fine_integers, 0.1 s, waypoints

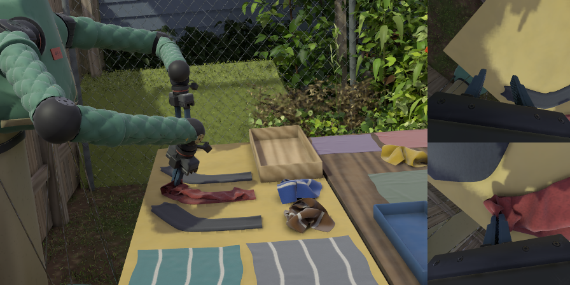R 564 -242 42, -35 32 -88, 64 -60 -47, 3. L 560 169 142, 0 1 -100, 64 -77 -1, 50. Base. Camera 821 -2072 679, -6 96 -27, 100 4 -8
56449,-24213,4194,-24538,-10699,2750,313,56046,16893,14184,-29433,-10710,26,5007,0,0,0

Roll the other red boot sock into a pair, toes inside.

57002,-24663,3642,-23135,-9963,3466,42,56039,16884,14193,-29466,-10722,-1,5007,0,0,0
